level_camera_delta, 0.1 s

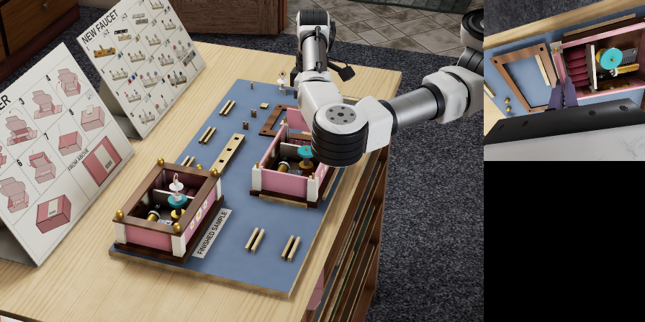R 131 952 1529, 1 100 -1, -36 0 -93, 4. Base. Camera 1060, -1 57 82, 100 2 0

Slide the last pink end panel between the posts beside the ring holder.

R500505500500500500496
